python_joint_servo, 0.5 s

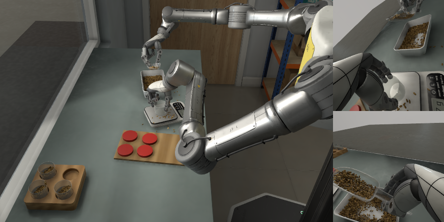R joints 59 46 -46 48 114 -64 -16, 767 -299 104, -30 52 -80, 89 45 -4, 15, tips 16 35 134, 25 66 135, 6 66 135, -11 47 60. L joints 45 17 -58 100 16 -85 60, 628 -45 65, 0 0 -100, -97 23 0, 46, tips 13 -17 134, 26 -80 136, 7 -79 136, -11 -46 60. Torso joints 726. Base. Camera 210 950 863, 29 -74 -61, -93 -36 0
right.servo_j([1.026, 0.798, -0.811, 0.846, 1.983, -1.125, -0.287])
right.gripper.move(0.015)
right.move_thumb(0.016, 0.035, 0.134)
right.move_index(0.025, 0.066, 0.135)
right.move_middle(0.006, 0.066, 0.135)
right.move_ring(-0.011, 0.047, 0.060)
left.servo_j([0.782, 0.294, -1.014, 1.748, 0.271, -1.475, 1.044])
left.gripper.move(0.046)
left.move_thumb(0.013, -0.017, 0.134)
left.move_index(0.026, -0.080, 0.136)
left.move_middle(0.007, -0.079, 0.136)
left.move_ring(-0.011, -0.046, 0.060)
torso.move(0.726)
base.move(0.000, 0.000, 0.000)

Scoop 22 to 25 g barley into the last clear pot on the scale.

right.servo_j([1.025, 0.800, -0.812, 0.853, 1.982, -1.123, -0.281])
right.gripper.move(0.000)
right.move_thumb(0.012, 0.058, 0.125)
right.move_index(0.024, 0.054, 0.131)
right.move_middle(0.006, 0.057, 0.131)
right.move_ring(-0.011, 0.046, 0.061)
left.servo_j([0.782, 0.294, -1.014, 1.747, 0.271, -1.475, 1.043])
left.gripper.move(0.031)
left.move_thumb(0.014, -0.032, 0.132)
left.move_index(0.025, -0.073, 0.135)
left.move_middle(0.007, -0.072, 0.134)
